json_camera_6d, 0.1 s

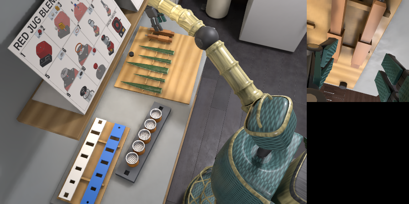R 43 -480 1770, 42 58 70, 28 -82 50, 70. Base. Camera 2223, 0 -52 -86
{"arm": {"position": [0.043, -0.480, 1.770], "rotation": [-0.863, 0.012, 0.506, 0.284, -0.817, 0.503], "gripper": 0.070}, "base": [0.000, 0.000, 0.000]}

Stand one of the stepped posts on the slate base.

{"arm": {"position": [0.043, -0.476, 1.782], "rotation": [-0.863, 0.016, 0.504, 0.279, -0.818, 0.503], "gripper": 0.038}, "base": [0.000, 0.000, 0.000]}
